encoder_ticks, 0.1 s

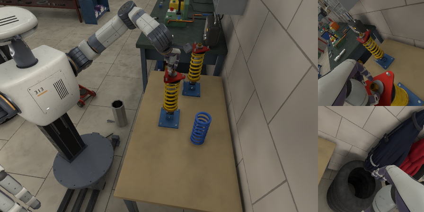R joints 129 51 -84 84 -89 98 -147, 546 -302 494, 0 0 -100, 100 0 0, 96, tips 15 -12 123, 21 106 124, 4 106 125, -13 107 122, -28 104 102. L joints 136 42 -123 87 91 -115 122, 539 369 359, 1 0 -100, 6 -100 0, 19, tips 15 -23 124, 15 -70 125, 6 -43 74, -10 -40 66, -22 -39 60. Torso joints 542. Base. Camera 838 -258 840, -35 59 -73, 86 52 0
3518,2626,1088,3005,1032,3157,381,96,15,-12,123,21,106,124,4,106,125,-13,107,122,-28,104,102,3594,2523,652,3036,3088,737,3437,19,15,-23,124,15,-70,125,6,-43,74,-10,-40,66,-22,-39,60,542,0,0,2048

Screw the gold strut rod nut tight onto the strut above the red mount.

3518,2626,1088,3005,1032,3157,380,96,15,-12,123,21,106,124,4,106,125,-13,107,122,-28,104,102,3590,2518,652,3032,3088,733,3442,14,15,-28,124,14,-67,125,6,-43,74,-10,-40,65,-21,-39,59,542,0,0,2048
